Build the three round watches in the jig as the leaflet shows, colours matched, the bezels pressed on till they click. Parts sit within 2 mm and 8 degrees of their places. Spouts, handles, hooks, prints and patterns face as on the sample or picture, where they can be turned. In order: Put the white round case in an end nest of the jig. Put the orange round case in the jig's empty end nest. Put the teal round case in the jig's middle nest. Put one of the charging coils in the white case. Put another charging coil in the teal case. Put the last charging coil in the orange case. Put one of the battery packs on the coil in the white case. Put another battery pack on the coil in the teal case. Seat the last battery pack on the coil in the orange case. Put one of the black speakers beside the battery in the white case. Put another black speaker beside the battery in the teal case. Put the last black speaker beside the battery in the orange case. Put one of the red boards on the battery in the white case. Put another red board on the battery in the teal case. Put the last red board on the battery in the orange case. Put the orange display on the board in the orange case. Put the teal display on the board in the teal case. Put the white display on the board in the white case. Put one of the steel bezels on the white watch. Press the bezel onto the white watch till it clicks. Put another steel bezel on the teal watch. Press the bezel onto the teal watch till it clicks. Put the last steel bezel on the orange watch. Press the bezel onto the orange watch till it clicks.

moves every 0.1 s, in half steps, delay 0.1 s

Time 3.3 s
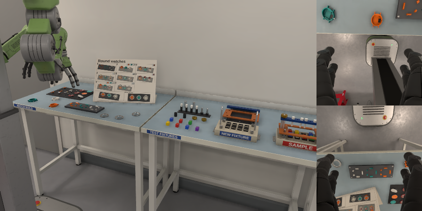C521 R370604598500600500408500538126t518426647i518574647m482574647r482426647e382569527 L317603627500600500592500462126t518573647i518427647m482427647r482573647e287567561

R573512530500522500500 L504518522500454500500t500490500i500511500m500511500r500489500
R589514536500526500500 L505522527500444500500t500492500i500511500m500511500r500489500
R598516539501528499500 L505524530500440500500t500494500i500511500m500511500r500489500
R599516537501530499500 L504524528500440500500t500495500i500511500m500511500r500489500e511518524
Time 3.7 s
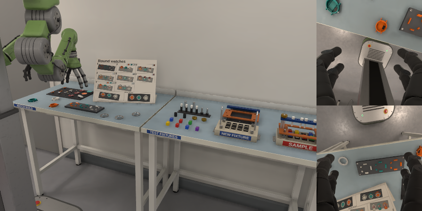C521 R384606603499600500414500551126t518426647i518574647m482574647r482426647e381570532 L318607631500600500600500492103t518560647i518441647m482441647r482559647e289571565

R599516537501530499500e510508528 L504524528500440500500t500494500i500511500m500511500r500489500e509510519
R598514536500530497500e523500549 L504522528501438501500t500493500i500511495m500511495r500489495e508504518
R599514529500532497500e527500547 L502522527501438501500t500492500i500511491m500511491r500489491e508504518
R598518515501534499500e517500526 L504524525503438500500t500491499i500512485m500512485r500488485e508508518
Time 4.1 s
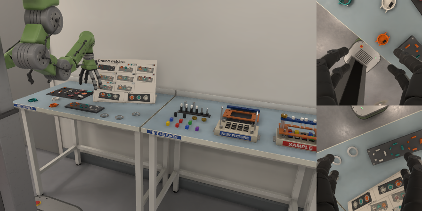C521 R404610612499600500427500569126t518426647i518574647m482574647r482426647e385571542 L319612638500600500594500535081t518552647i518455646m482455646r482545646e291574570

R593518491501536499500 L505522527501438499500t500491495i500510488m500510488r500490488e506510520
R587518468501536499500 L505522527501438499500t500491491i500504493m500504493r500496493
R577520443501536499500 L502522527500438500500t500491489i500502498m500502498r500498498
R568518427500536497500 L502522527501438501500t500490491
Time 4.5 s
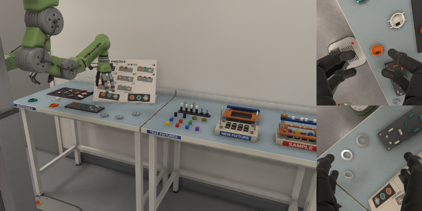C521 R424614612499600500447500585126t518426647i518574647m482574647r482426647e390572546 L320618644500600500569500572055t518540642i518469631m482469631r482531631e293576575

R560518417500536497500 L502524527501438501500t500489498i500511496m500511496r500489496
R557520414500536497500 L502524527501440499500t500503503i500501500m500501500r500499500
R556520413499536499500 L504522528501438499500t500502498
R553518416499532499500 L504522528500438500500t500500494
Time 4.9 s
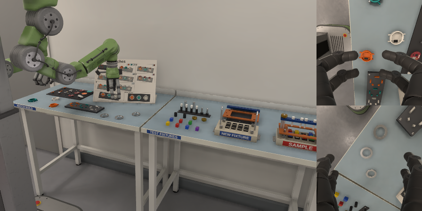C521 R438618596500600501471499596126t518426647i518574647m482574647r482426647e389576539 L320623650500600500531500595040t518530636i518474629m482474629r482526629e295581580

R544514432499526499500 L503524530501440501500
R531512452499518499500 L501524528501440501500
R515506475499510499500 L502522527501438499500
R504500490 L502522527501438499500
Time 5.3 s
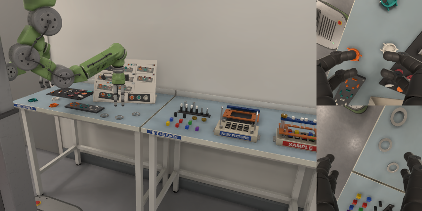C521 R448622581500600501490499600126t518426647i518574647m482574647r482426647e389578535 L321629657500600500481500598044t518530630i518470631m482470631r482530631e297586587

L504522528500438500500
L502524527500438500500
L502524527503438500500
L502524527503438500500e505502521
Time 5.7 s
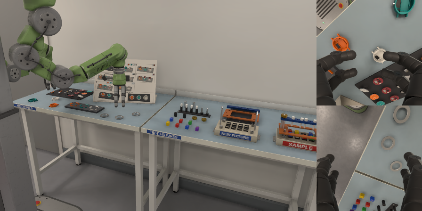C521 R448621581500600500491500600126t518426647i518574647m482574647r482426647e389578535 L322633662500600499445501583044t518530630i518470631m482470631r482530631e298589592

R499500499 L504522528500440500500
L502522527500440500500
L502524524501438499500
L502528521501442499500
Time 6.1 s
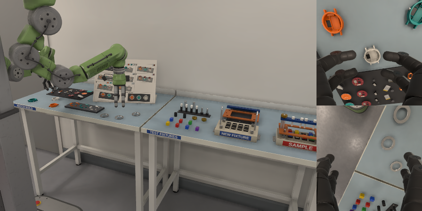C521 R448622581500600500491500600126t518426647i518574647m482574647r482426647e389578535 L323638668500600499414500552044t518530630i518470631m482470631r482530631e299589597

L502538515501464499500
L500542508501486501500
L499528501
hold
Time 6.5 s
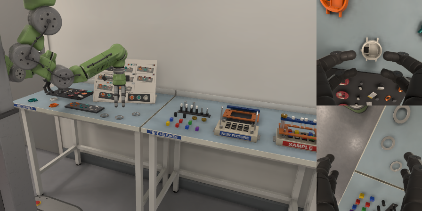C521 R448622581500600500491500600126t518426647i518574647m482574647r482426647e389578535 L323646672500600500403500526044t518530630i518470631m482470631r482530631e300591599

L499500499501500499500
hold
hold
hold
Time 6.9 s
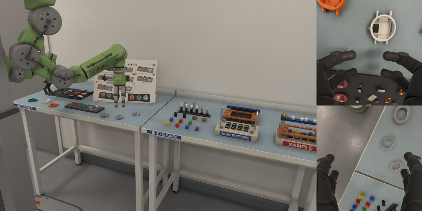C521 R448622581500600500491500600126t518426647i518574647m482574647r482426647e389578535 L323648672500600500403500526044t518530630i518470631m482470631r482530631e300591599

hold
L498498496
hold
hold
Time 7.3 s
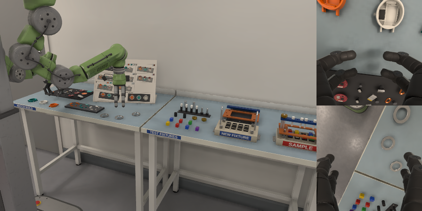C521 R448622581500600500491500600126t518426647i518574647m482574647r482426647e389578535 L323648672500600500403500526044t518530630i518470631m482470631r482530631e300591599

hold
L494476495
L487460485
L469464460
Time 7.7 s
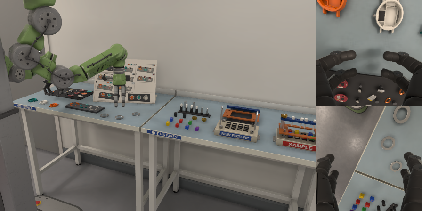C521 R448622581500600500491500600126t518426647i518574647m482574647r482426647e389578535 L323646672500600500403500526044t518530630i518470631m482470631r482530631e300591598

L451486435
L442502424
L445512430499498501500
L464526453
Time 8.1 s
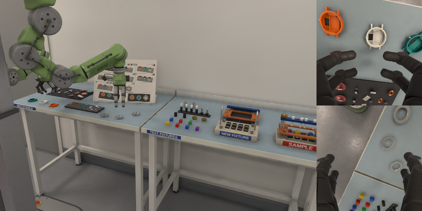C521 R448622581500600500491500600126t518426647i518574647m482574647r482426647e389578535 L313642659501600501403500526044t518530630i518470631m482470631r482530631e294594583

L484536479
L497526494
hold
hold
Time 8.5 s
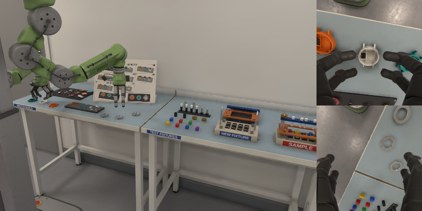C521 R448622581500600500491500600126t518426647i518574647m482574647r482426647e389578535 L310647655500600500403500525044t518530630i518470631m482470631r482530631e293595580

hold
hold
hold
L500514500500504500500
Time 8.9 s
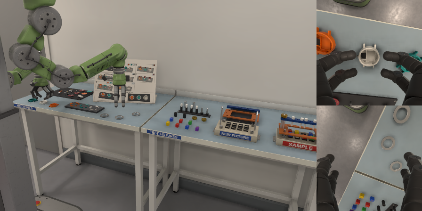C521 R448622581500600500491500600126t518426647i518574647m482574647r482426647e389578535 L310647654500600500403500525044t518530630i518470631m482470631r482530631e293595580

L501528501500506500500
L500532500501506499500
L500524500501502499500
L499512499
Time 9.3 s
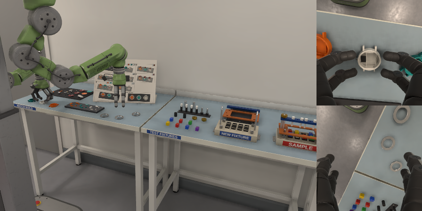C521 R448622581500600500491500600126t518426647i518574647m482574647r482426647e389578535 L310653655500600500404500529044t518530630i518470631m482470631r482530631e293596580

hold
hold
Lt500495500i500503500m500503500r500497500
L499500499t500492500i500509500m500509500r500491500
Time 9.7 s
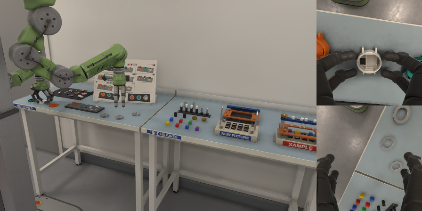C521 R448622581500600500491500600126t518426647i518574647m482574647r482426647e389578535 L310654655500600500404500528044t518530630i518470631m482470631r482530631e293597580

Lt500494500i500511500m500511500r500489500
Li500505500m500505500r500495500
Lt500503500m500501499r500499499
Lt500500499i500505497m500505497r500495497
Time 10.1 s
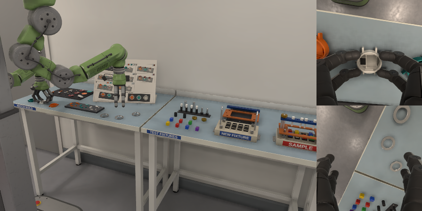C521 R448622581500600500491500600126t518426647i518574647m482574647r482426647e389578535 L310654655500600500404500528030t518524631i518478631m482477632r482523632e293597580

Lt500496498i500510495m500510495r500489495
Lt500493497i500513494m500513494r500486494
hold
hold
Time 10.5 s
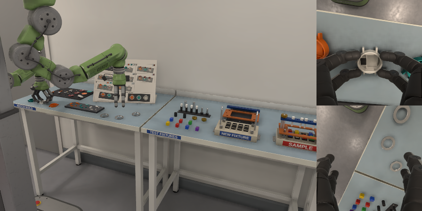C521 R448622581500600500491500600126t518426647i518574647m482574647r482426647e389578535 L310654655500600500404500528030t519525630i518478631m482479630r482523631e293597580

L501470499
L510444495
L539436487500502500500m500512495r500486493
L570450475499504501500
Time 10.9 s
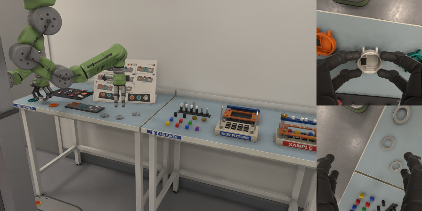C521 R448622581500600500491500600126t518426647i518574647m482574647r482426647e389578535 L312647654500600501404500528030t519525630i518478631m482479630r482523631e293596580

L594470469500504500500
L603488465499504499500
L608498463499504499500
L608500463499504499500
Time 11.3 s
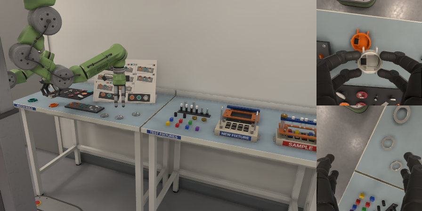C521 R448622581500600500491500600126t518426647i518574647m482574647r482426647e389578535 L335641647499600500405499531030t519525630i518478631m482479630r482523631e298594581

L608500463499504499500
L606500462499504499500
L606498465499504499500
L608498463500504497500
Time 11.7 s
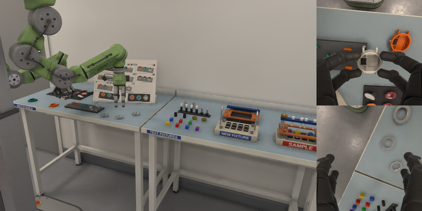C521 R448622581501600500491500600126t518426647i518574647m482574647r482426647e389578535 L354641641499600500406499534030t519525630i518478631m482479630r482523631e304594584

L608500463500504497500
L606500465500504500500
L606498465500504500500
L606498465500504497500
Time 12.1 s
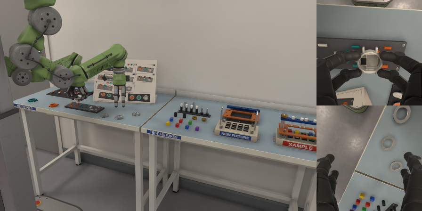C521 R448622581501600500491500600126t518426647i518574647m482574647r482426647e389578535 L377641634498600500407498536030t519525630i518478631m482479630r482523631e316591588

L606502465500504497500
L599508466500504497500
L566524476
L529536489
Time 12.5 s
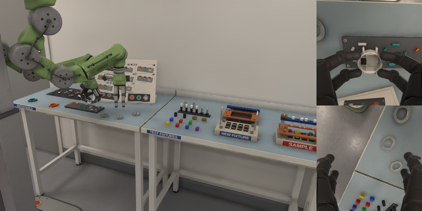C521 R448622581500600500491500600126t518426647i518574647m482574647r482426647e389578535 L399643627498600500408499539030t519525630i518478631m482479630r482523631e330585590

L506530497
hold
hold
hold
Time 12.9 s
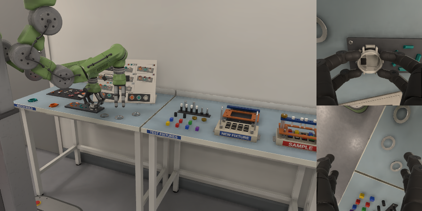C521 R448622581500600500491500600126t518426647i518574647m482574647r482426647e388578535 L401648627499600500408499539030t519525630i518478631m482479630r482523631e333585591

L499506501
L499512501500502500500
L497514503
L499510501
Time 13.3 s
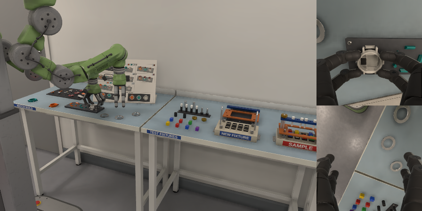C521 R448622581500600500491500600126t518426647i518574647m482574647r482426647e389578535 L401650627499600500408499540030t519525630i518478631m482479630r482523631e333585591

L497506500
hold
hold
hold
Lt500497499i500506498m500506498r500492497
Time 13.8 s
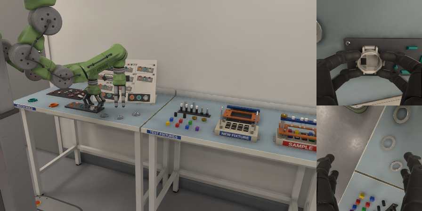C521 R448622581500600500491500600126t518426647i518574647m482574647r482426647e389578535 L401651627499600500408499540030t519525630i518478631m482479630r482523631e333585591

Lt500499500i500501500m500501500r500499500
Lt500501500i500499500m500499500r500501500
Lt500502500i500498500m500498500r500502500
Lt500503500i500497500m500497500r500503500
Lt500504500i500497500m500497500r500504500
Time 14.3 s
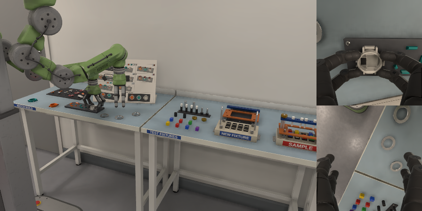C521 R448622581500600500491500600126t518426647i518574647m482574647r482426647e389578535 L401651627499600500408499540033t519526630i518477631m482477630r482525631e333585591

Li500495500m500495500
Lt500501500
hold
Lt500499500
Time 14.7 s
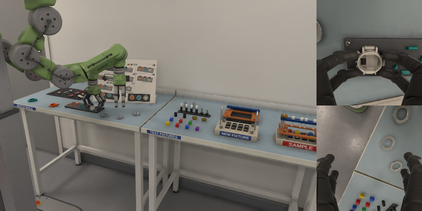C521 R448622581500600500491500600126t518426647i518574647m482574647r482426647e389578535 L401651627499600500408499540040t519529630i518473631m482473631r482528631e333585591

hold
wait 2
L494472500t500502500i500498499m500497500r500502499
L485448502
L452448510t500502500i500498500m500498500r500502500
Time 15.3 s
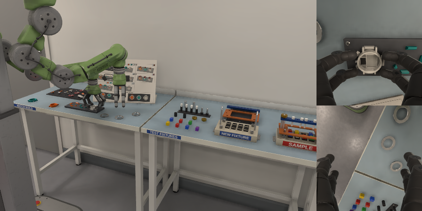C521 R448622581500600500491500600126t518426647i518574647m482574647r482426647e389578535 L400647627500600500408500540042t519529630i518471631m482471631r482529631e332585591

L417466519499502501500
L395484523499504501500
R497498500500500500500 L391494524
L388500524500502500500
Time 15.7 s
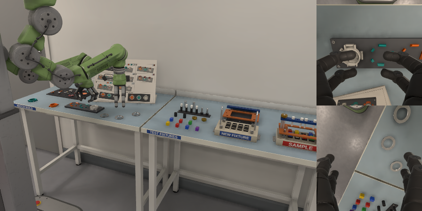C521 R448622581500600500491500600126t518426647i518574647m482574647r482426647e389578535 L387641630500600500409500541045t519530630i518470631m482470631r482530631e322589589

R499498499 L389500526500502500500
L388500524499504501500
L388500524500504503500
L388502524
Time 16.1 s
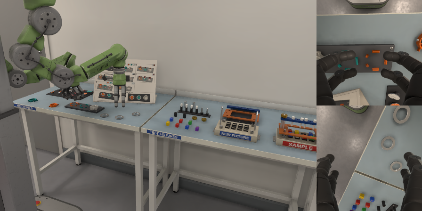C521 R448622581500600500491500600126t518426647i518574647m482574647r482426647e389578535 L361641636501600499410501543045t519530630i518470631m482470631r482530631e305594583

L388502524501502501500
L391504524500504500500
L398508522
L430524514500502503500
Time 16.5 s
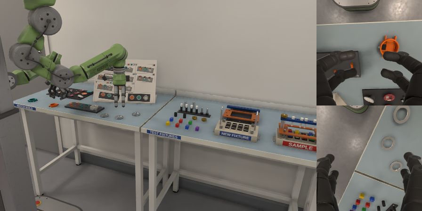C521 R448622581500600500491500600126t518426647i518574647m482574647r482426647e389578535 L339642641501600499411501545045t519530630i518470631m482470631r482530631e296595577

L465538506
L489528500
L497510500
hold
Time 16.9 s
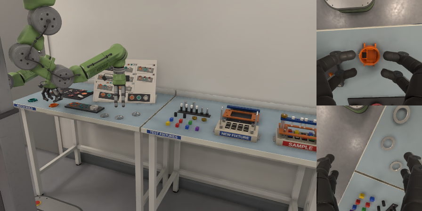C521 R448622581500600500491500600126t518426647i518574647m482574647r482426647e389578536 L332647642500600499411500546045t519530630i518470631m482470631r482530631e295596576

hold
L497516497
L497530497501502499500
L497532497
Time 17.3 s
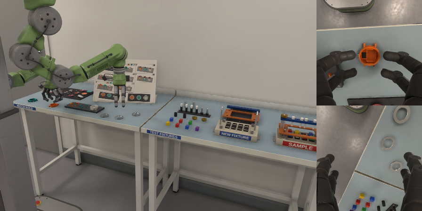C521 R448622581500600500491500600126t518426647i518574647m482574647r482426647e389578535 L332649642500600499411500546045t519530630i518470631m482470631r482530631e294597575

L499524499
L499514499
L499504499
hold
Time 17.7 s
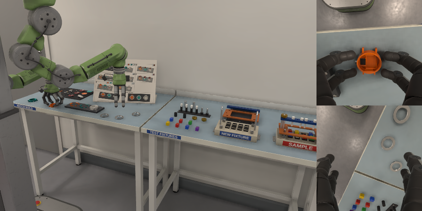C521 R448622581500600500491500600126t518426647i518574647m482574647r482426647e389578535 L332654642500600500411500546045t519530630i518470631m482470631r482530631e294598575

hold
Lt500493500i500506500m500506500r500494500
Lt500488500i500511500m500511500r500489500
Lt500497499i500503499m500502499r500497499
Lt500497498i500505497m500505497r500495497
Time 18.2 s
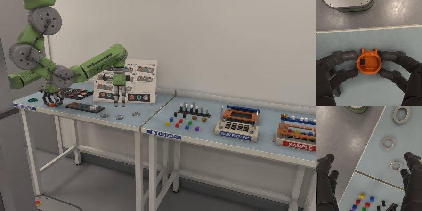C521 R448622581500600500491500600126t518426647i518574647m482574647r482426647e389578535 L332654642500600500411500546034t519524631i518474631m482474631r482525631e294598575

Lt500496497i500508495m500509495r500492495
Lt500494498i500509496m500510496r500490496
Lt500496499i500507498m500507498r500493498
Lm500508498
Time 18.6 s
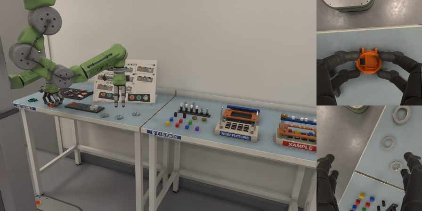C521 R448622581500600500491500600126t518426647i518574647m482574647r482426647e389578535 L332654642500600500411500546029t519522630i518477629m482476629r482523629e294598575

Lt500495498r500492497
Li500508497m500508497
hold
hold
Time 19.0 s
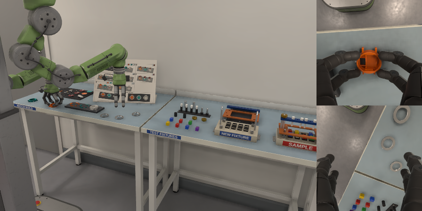C521 R448622581500600500491500600126t518426647i518574647m482574647r482426647e389578535 L332654642500600500411500546029t519522630i518477630m482477630r482523630e294598575

L501472499m500509496r500491496
L507446498i500509496
L538438500501498501500t500494497m500510496r500490496
L571448497500494500500i500510496
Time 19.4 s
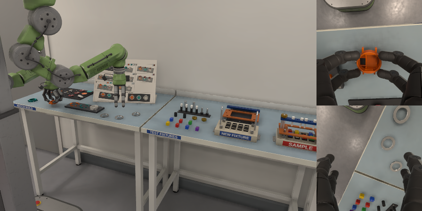C521 R448622581500600500491500600126t518426647i518574647m482574647r482426647e389578535 L333647642500600500411500546029t519522630i518477630m482477630r482523630e294597575

L595468498500492500500
L605490499499492499500
L609502497499492499500
L600508497499492499500
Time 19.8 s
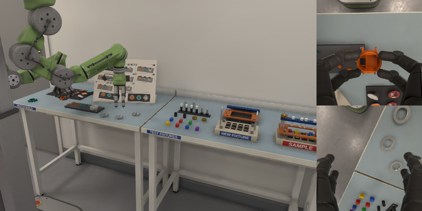C521 R448622581500600500491500600126t518426647i518574647m482574647r482426647e389578536 L353642642500600500409500541029t519522630i518477630m482477630r482523630e303594583

L565524497
L528536496
L506528497
L499510499
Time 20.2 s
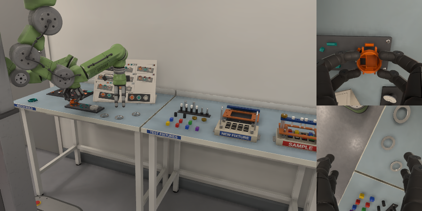C521 R448622581500600500491500600126t518426647i518574647m482574647r482426647e389578535 L366647642500600499408500539029t519522630i518477630m482477630r482523630e311593588

hold
hold
L497508500
L497514500500502500500
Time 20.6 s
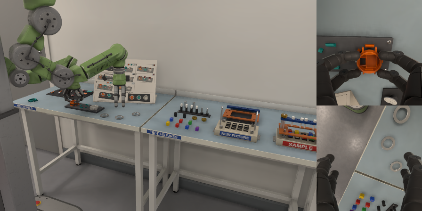C521 R448622581500600500491500600126t518426647i518574647m482574647r482426647e389578535 L365648642500600499408500539029t519522630i518477630m482477630r482523630e311594588

L497514500
L497510500500502500500
L497506497
hold
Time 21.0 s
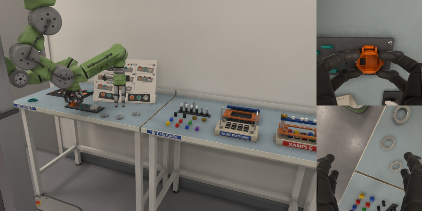C521 R448622581500600500491500600126t518426647i518574647m482574647r482426647e389578535 L365650642500600499408500540029t519522630i518477630m482477630r482523630e311594588

hold
hold
L500502500
hold
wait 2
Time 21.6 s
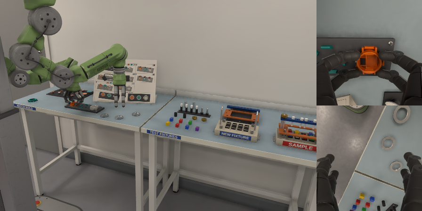C521 R448622581500600500491500600126t518426647i518574647m482574647r482426647e389578535 L365651642500600499408500540029t519522630i518477630m482477630r482523630e311594588

Lt500495498i500507497m500507497r500492497
Lt500498499i500503499m500503499r500497499
Lt500501500i500499500m500499500r500501500
Lt500502500
Lt500503500i500498500m500497500r500502500
Lt500503500i500497500m500497500r500503500
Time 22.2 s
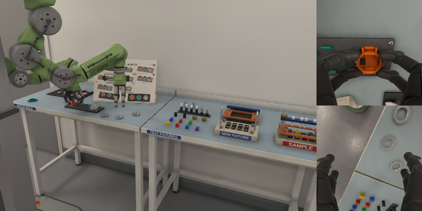C521 R448622581500600500491500600126t518426647i518574647m482574647r482426647e389578535 L365651642500600499408500540030t519523630i518477630m482477630r482523630e311594588

Lt500503500i500496500m500497500r500503500
hold
Lt500502501r500502501
Lt499501501i500499501m500499501
